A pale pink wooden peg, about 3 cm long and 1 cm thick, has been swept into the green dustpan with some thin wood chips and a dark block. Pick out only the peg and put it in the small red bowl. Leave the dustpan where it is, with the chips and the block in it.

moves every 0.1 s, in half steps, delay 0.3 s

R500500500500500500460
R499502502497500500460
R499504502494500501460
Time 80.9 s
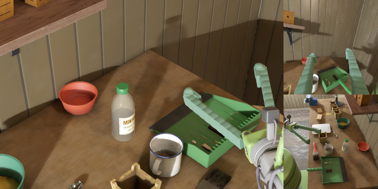C539 R548658456479507598594475522140e572556379

R498510506490502500500
R495514509483502499500
R493522515474502500460
R491528518467504500460
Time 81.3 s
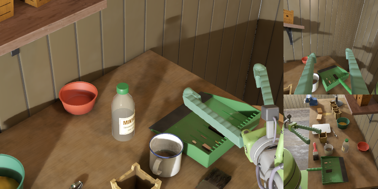C539 R548659456479510597594476522139e572555380

R488534521464504500460
R486538524462502500460
R488542528463500499460
R487546533463500499464
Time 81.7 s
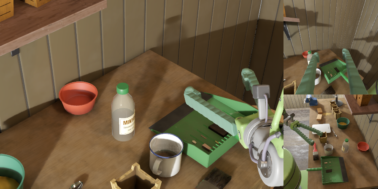C539 R546664459482530594595480524108e577546390

R483552540462498496500
R483560548462496493500
R488568554464492494500
R490574558465490493500
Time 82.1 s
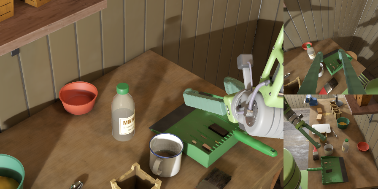C539 R543674466484555582595486528072e584538406

R498574554465488493500
R503570548465486496500
R511564531467482497500
R514558514470480496500
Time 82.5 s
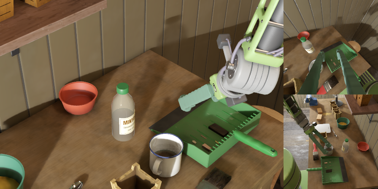C539 R540692480484578560592490537058e585536427

R517552498475480496500
R517546488478480495500
R518542484484482495500
R517540485488488496500
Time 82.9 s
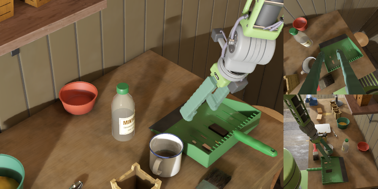C539 R543704485481589541587496550058e585537440

R511536486492492497500
R506530492496494499500
R502524494
R500516497
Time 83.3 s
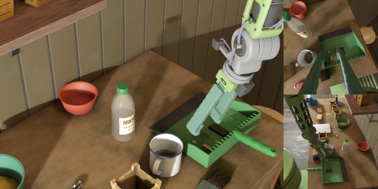C539 R547713481480594528580499559058e582541448

R498508499
R500502500
hold
R500500500498500499500
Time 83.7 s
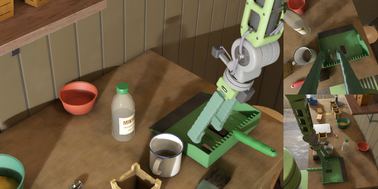C539 R547718480480594526579500561058e578545452

hold
hold
R500500500500500500469
hold
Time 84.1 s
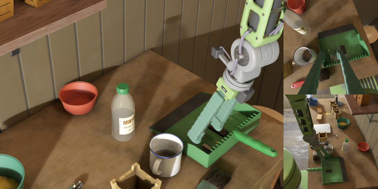C539 R547718480480595526579500561058e578545452

hold
hold
hold
hold
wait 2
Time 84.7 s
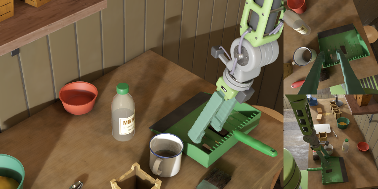C539 R547718480480595526579500561052e578545452

hold
R500502500
R501506498
R501516498
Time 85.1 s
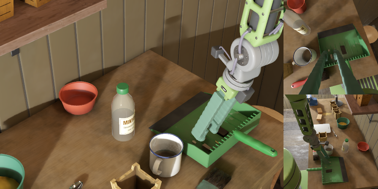C539 R547718480480595526579500561027e578545452

R501526498
R500528500
R500528500
R500526500
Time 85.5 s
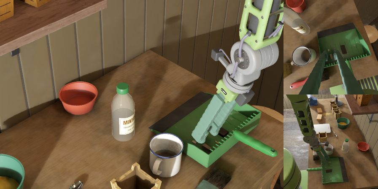C539 R548721480481595526579500561027e576546452

R500524500
R500518500
R500514500
R500510500
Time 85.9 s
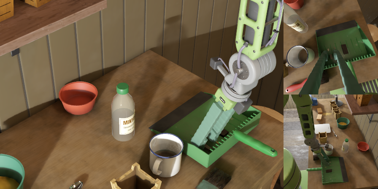C539 R547727480481595526579500561027e570552455

R500506500
R500504500
hold
hold
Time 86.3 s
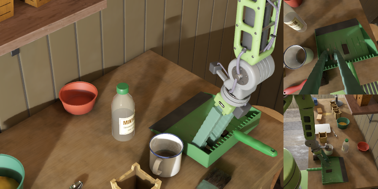C539 R547730480480595526579500561027e567555457

R500502500500500500490
R500500500500500500490
R500500500500500500490
hold
hold
R500500500500500500475
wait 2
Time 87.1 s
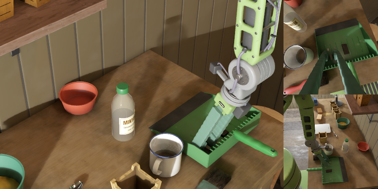C539 R547730480480595526579500561022e567555457

hold
hold
hold
hold
R500490500
